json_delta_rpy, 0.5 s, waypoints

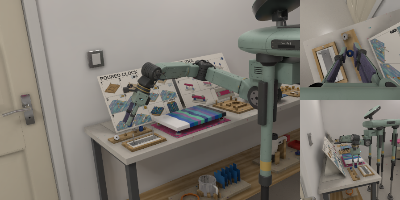R 547 522 85, 18 47 -86, 94 -34 1, 19. Base. Camera -660 1100 539, 83 -48 -26, -52 -85 -9

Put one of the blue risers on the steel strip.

{"arm": {"position": {"x": -81.0, "y": -57.8, "z": 16.1}, "rotation": {"roll": -0.3, "pitch": 0.4, "yaw": 0.0}, "grip": 0.11}, "base": {"forward": 0.0, "left": -0.1, "turn_left": 0.0}}
